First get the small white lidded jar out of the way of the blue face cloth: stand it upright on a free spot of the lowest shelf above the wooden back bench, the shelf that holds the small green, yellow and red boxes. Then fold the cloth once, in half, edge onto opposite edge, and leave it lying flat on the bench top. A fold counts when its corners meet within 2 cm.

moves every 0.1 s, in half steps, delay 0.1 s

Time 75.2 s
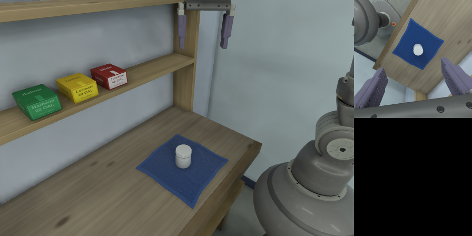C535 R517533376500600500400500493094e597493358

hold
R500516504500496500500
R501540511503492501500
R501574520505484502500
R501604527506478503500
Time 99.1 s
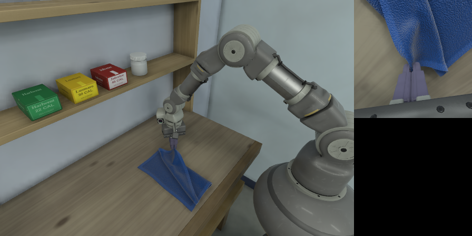C535 R498658420500600500404500470004e544536390

R431462468500452500500
R429482467498452501500
R426502467498452501500
R420520463498452501500
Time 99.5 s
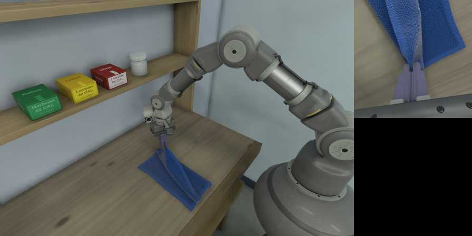C535 R487652415500600500416500446004e543535387

R416540461501452502500
R419550461501458502500
R429554467501466502500
R448544478499476503500
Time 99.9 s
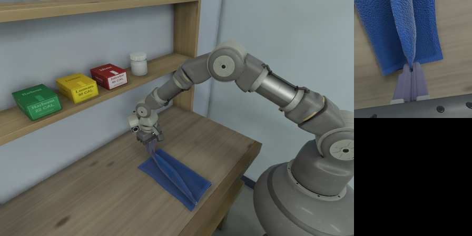C535 R474658409501600500433501426004e536545386

R471526488
hold
hold
hold
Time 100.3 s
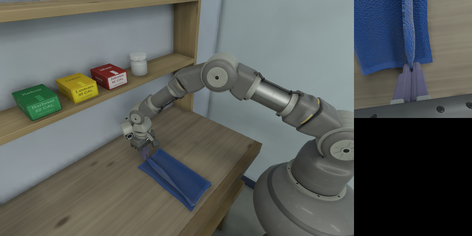C535 R468663406500600500439500421004e533553385

hold
hold
hold
R489512492
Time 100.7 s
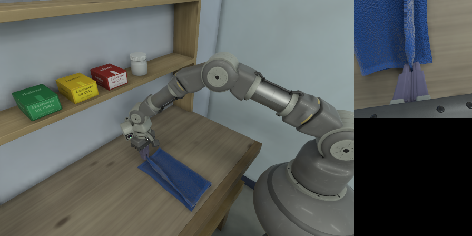C535 R468663406500600500439500421004e533553385

R480524488
R476536485
R481538490500500500532
R488528495
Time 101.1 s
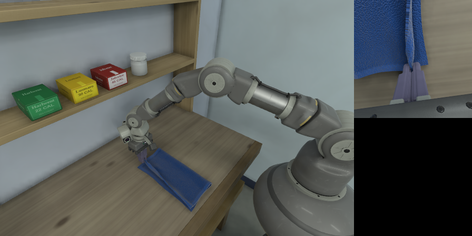C535 R466666405500600500439500421004e531557384

hold
hold
hold
hold
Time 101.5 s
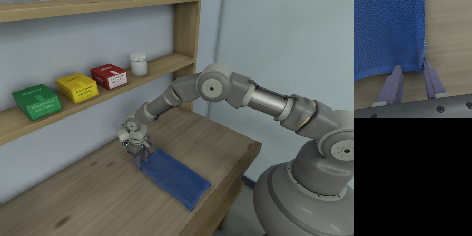C535 R465669404500600500439500421036e530561384

R499498498
R492498484
R481498469
R473498453
R469500451
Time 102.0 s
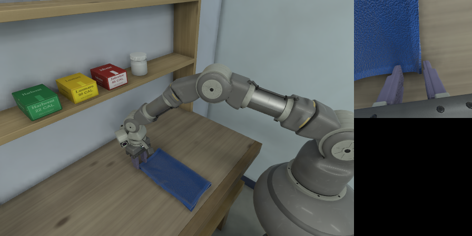C535 R463669401500600500439500421036e529561383

R477506460
R485512476
R493512490
hold
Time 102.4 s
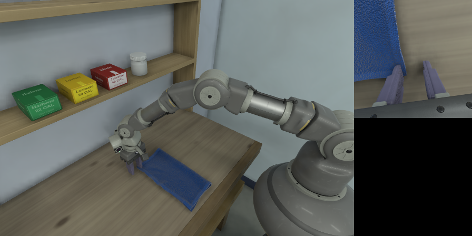C535 R459670395500600500439500421036e527563379

R499502498
hold
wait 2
R502476499
R505448497500500500513
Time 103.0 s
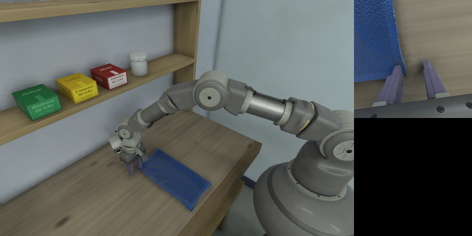C535 R459671395500600500439500421036e527564378

R525418491
R550404483500500500532
R577406475
R596414468500500500532
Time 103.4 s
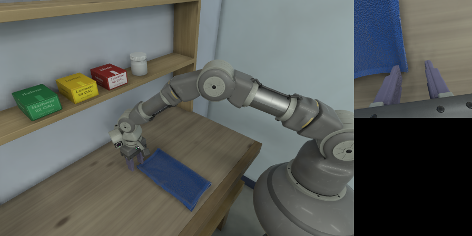C535 R462661394500600500439500421052e530554378

R606424465
R606430465499500498509
R592442469
R575454474
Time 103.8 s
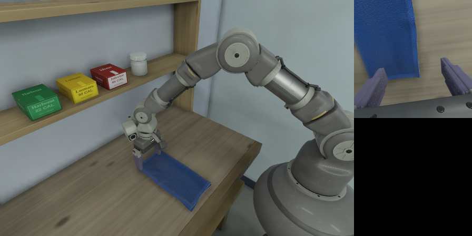C535 R478647389499600500439499421094e540532375

R546472485
hold
hold
hold
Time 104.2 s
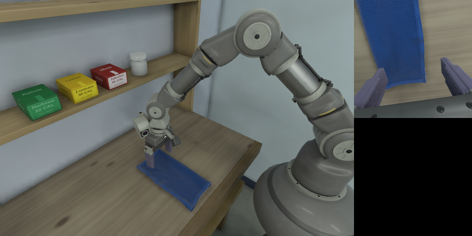C535 R487641386499600500439499421094e547523373

hold
hold
hold
hold
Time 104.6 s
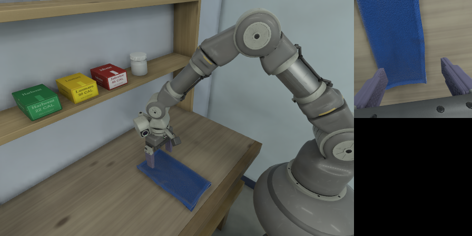C535 R487641386500600500439500421094e547523373

hold
hold
hold
hold
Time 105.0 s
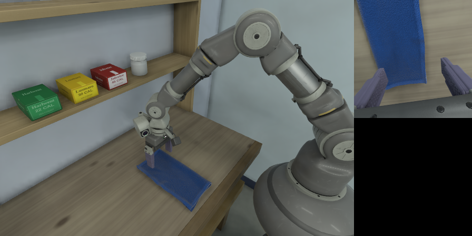C535 R487641386500600500439500421094e546523373

done
